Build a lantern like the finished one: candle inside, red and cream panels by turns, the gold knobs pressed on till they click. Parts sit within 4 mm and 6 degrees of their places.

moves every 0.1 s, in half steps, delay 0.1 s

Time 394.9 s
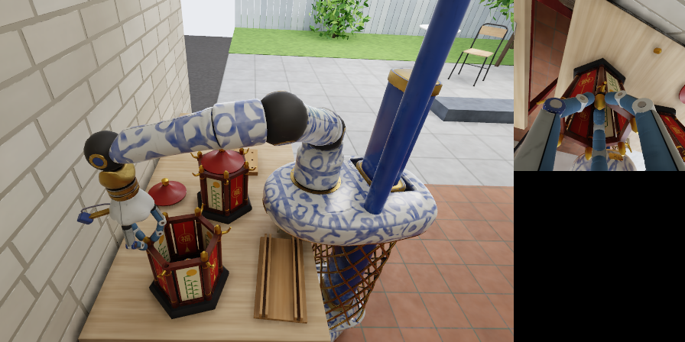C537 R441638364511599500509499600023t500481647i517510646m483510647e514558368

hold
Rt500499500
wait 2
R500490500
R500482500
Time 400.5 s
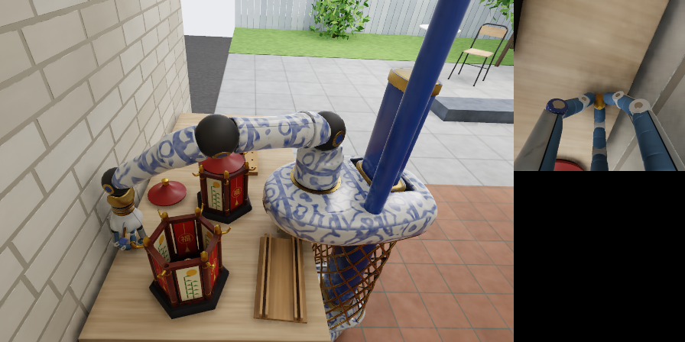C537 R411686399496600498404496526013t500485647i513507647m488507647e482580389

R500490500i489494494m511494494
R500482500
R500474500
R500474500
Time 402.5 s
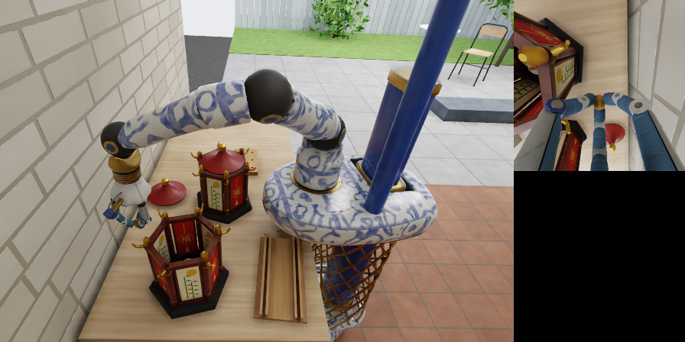C537 R431639381494600500424496564012t500485646i513507646m489507646e514548376

R566442442499514498500
R568460431
R568482420
R563502414e555504474
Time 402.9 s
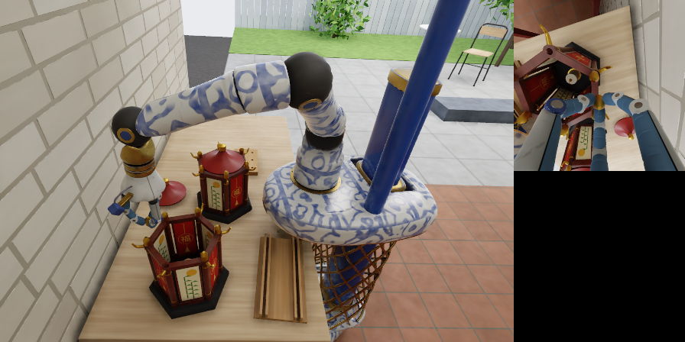C537 R443629370494600499429496571012t500485646i513507646m489507646e525542374

R549516422e539516472
R536520432
R523514453
R513510471
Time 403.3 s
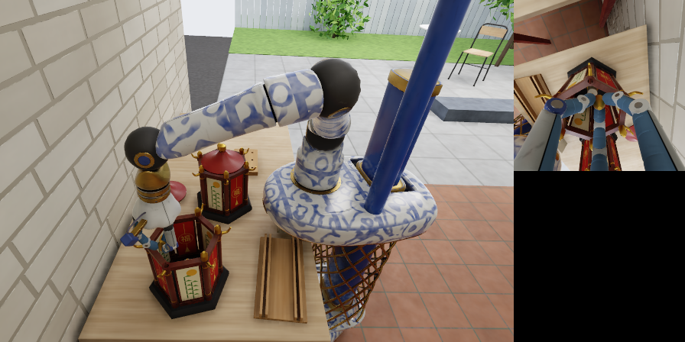C537 R455631352495600500429496570012t500485646i513507646m489507646e535545368

R506506487
hold
hold
hold
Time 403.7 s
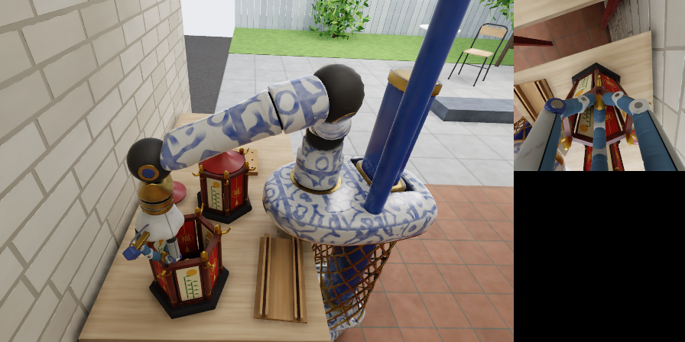C537 R456632349495600500429497571012t500485646i513507646m489507646e535545368

hold
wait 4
R502510499501500502500
R501520497504500502500
R501522497
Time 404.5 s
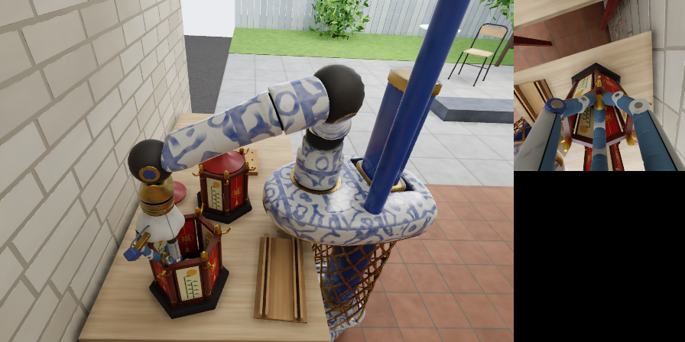C537 R456634349495600500429496570012t500485646i513507646m489507646e535545367

R500518500
R501516502
R500514500i488495494m509493495
hold
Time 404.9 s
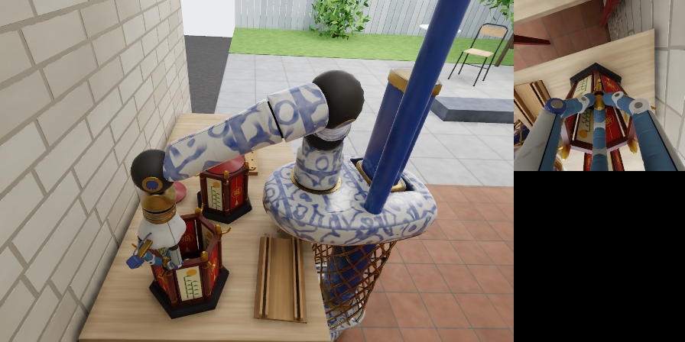C537 R457638349494600502429495571012t500485646i512506646m489507646e535547366

R500502500
hold
hold
Rt500506498i492495496m508496496
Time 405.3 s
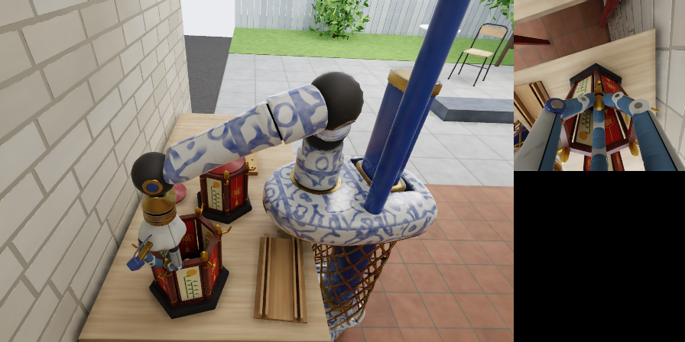C537 R456638349494600501429495570012t500485646i512507646m488506647e535548366

Rt500502500i497498499m503499499
Rt500499500i501500500m499500500
Ri501501500m499501500
Rt500498499i501501499m498501499
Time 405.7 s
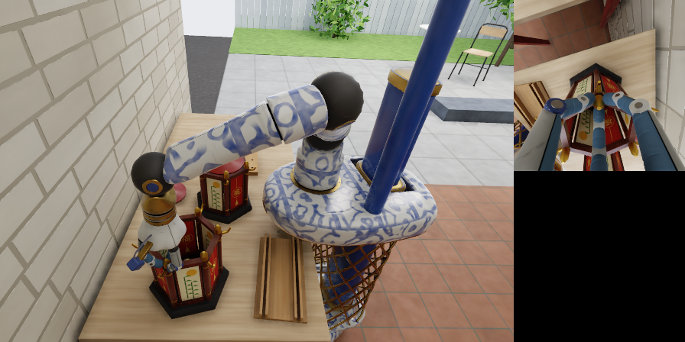C537 R456638349494600501429495570015t500484646i513508647m487507647e535548366

Rt500498499i502501499
Rt500495500i505503500m495503500
Rm495503501
hold
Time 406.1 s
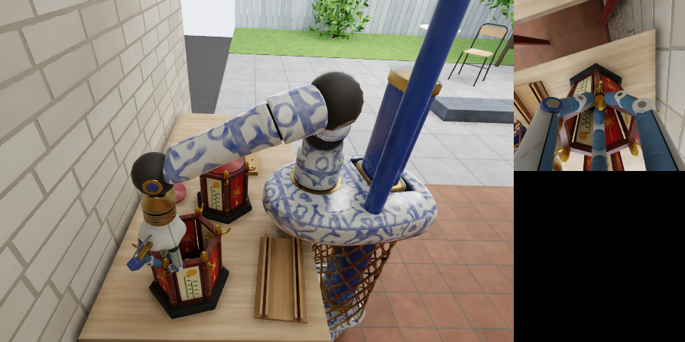C537 R456638349494600501429495570022t500480646i516509646m484509646e535548366

Rm498502500
hold
hold
R500492500t500500501
R500484500
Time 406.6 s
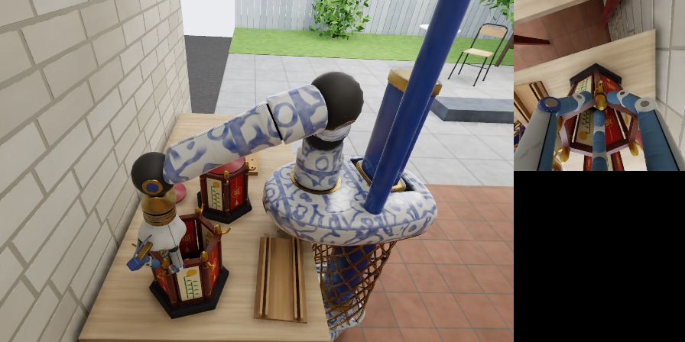C537 R456638349494600501429495570027t500478646i519511646m481511647e535548366

R500474500
R500468500
R500472500
R501480502
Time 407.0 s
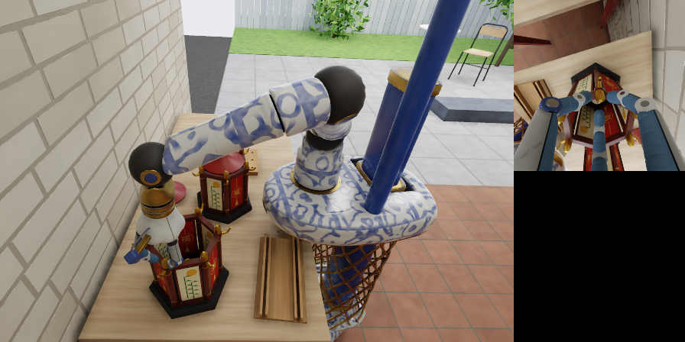C537 R456632349494600501429495570027t500478647i519511646m481511647e536545367

R500488500
hold
hold
hold
Rt500506500i496498500m504497500
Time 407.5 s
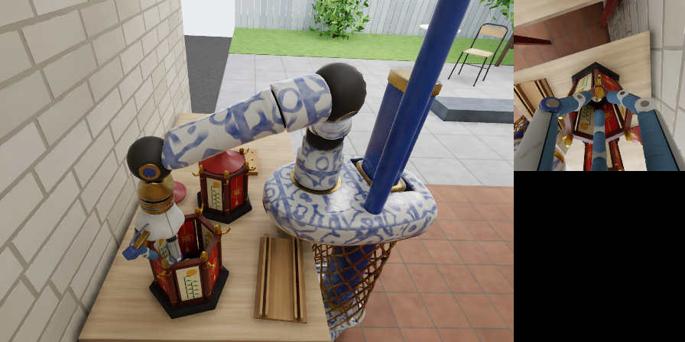C537 R456631349494600502429495570027t500478647i519511646m481511647e536545368

hold
Rt500506500i496498500m505497500
Rt500506500i496498500m505498500
Rt500506500i496498500m505498500
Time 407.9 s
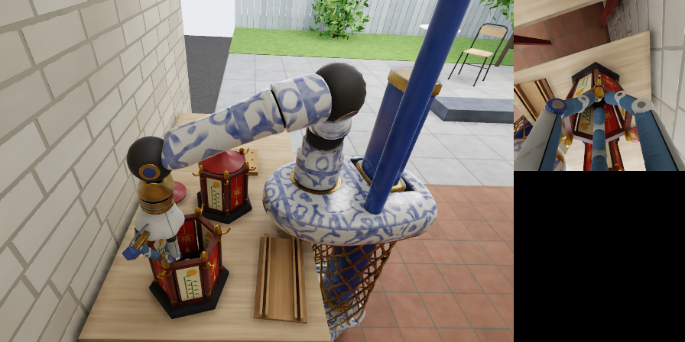C537 R456631349494600502429495570015t500486647i514508646m486508647e536545368

Rt500506500i496497500m505497500
Rt500506500i496497500m505497500
Rt500506500i496497500m505497500
Ri496498500m505497500
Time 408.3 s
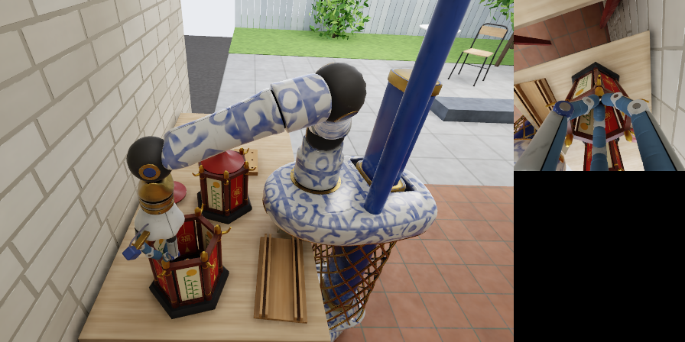C537 R456631349494600502429495570004t500492647i510506647m491505647e536545368

Rt500503499i495498500m505497499
Ri495497500
Rt500504498i497498498m505497497
Rt500505498i497498497m505496497
